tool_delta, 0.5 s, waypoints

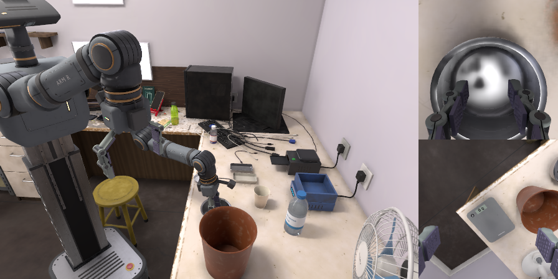R -156 310 427, 0 100 0, 69 0 73, 106. L 30 733 705, 21 98 -6, -26 0 -97, 48. Camera 786, 0 50 86, 100 0 0

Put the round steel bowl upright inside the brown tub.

R501500500500500500500 L496500520500499501530
